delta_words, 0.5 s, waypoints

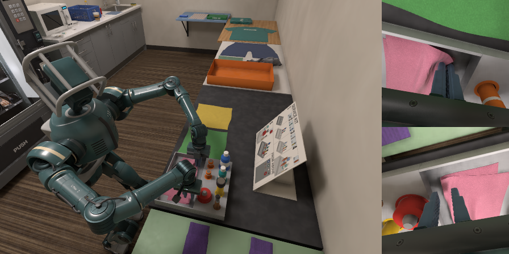R -21 811 506, 3 99 12, -97 0 26, 21. L 23 839 706, -3 99 -10, 97 1 -25, 2. Base. Camera 863, -1 64 77, 100 2 0

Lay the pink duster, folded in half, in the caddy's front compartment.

R left 33 up 5 away 18 tipaway 0 close 13 L right 0 close 1 B500500500
